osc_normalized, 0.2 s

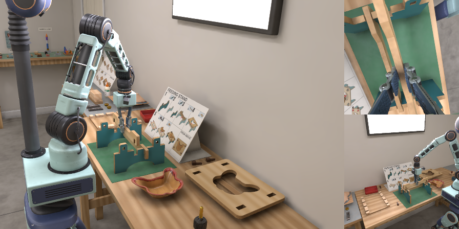R 342 291 152, 0 0 -100, -100 -3 0, 14. Base. Camera -120 -1078 768, 43 83 -35, 89 -45 4

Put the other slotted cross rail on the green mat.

[-0.010, 0.006, -0.077, -0.004, 0.005, -0.014, 0.99, 0.000, 0.000, 0.000]
